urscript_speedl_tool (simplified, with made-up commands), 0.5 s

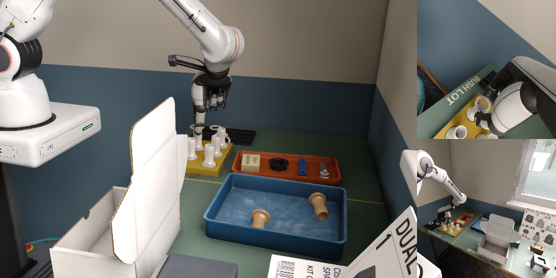R -29 386 1108, -12 99 3, -8 -4 100, 22, tips 21 36 176, 21 95 178, 10 63 91, -14 60 81, -31 59 74. Base. Camera 478, 0 36 93, 100 0 0

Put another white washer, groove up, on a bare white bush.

speedl(in_tool([-0.011, -0.008, 0.074, 0.04, 0.00, 0.00]), a=5)
rq_move(243)
set_thumb([0.002, 0.002, 0.000])
set_index([0.000, 0.000, 0.000])
set_middle([0.000, -0.002, 0.002])
set_ring([0.000, -0.001, 0.005])
set_little([0.001, -0.002, 0.004])
set_base([0.000, 0.000, 0.000])
